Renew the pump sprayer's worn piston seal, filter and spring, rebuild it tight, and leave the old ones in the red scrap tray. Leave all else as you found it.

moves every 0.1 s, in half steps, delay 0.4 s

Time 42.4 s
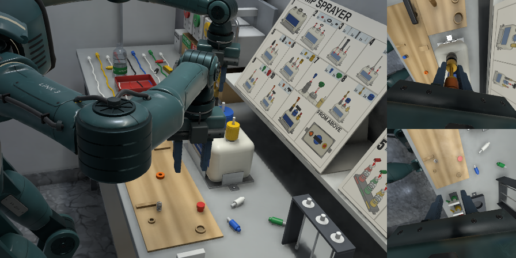C530 R507628431500600500598500522044e482570360 L523627520500600500599500490025e454566549

L500500500501388498500
L500500500501386498500e501490498
L500500500501386498500
L500500500501388498500
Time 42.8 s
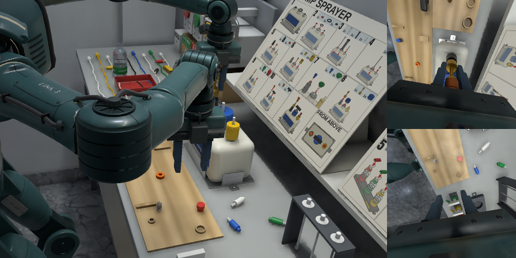C530 R507628431500600500598500522044e482570360 L523627520500600500595500532025e454565549

L500500500501388498500e501490498
L500500500501388498500
L500500500503386499500
L500500500500386500500e502490494
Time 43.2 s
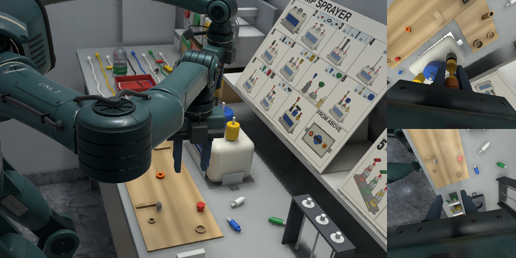C530 R507628431500600500598500522044e482570360 L523627520500600499548501588025e454564548

L500500500500386500500
L500500500500388500500
L500500500501388498500e499488496
L500500500501386498500
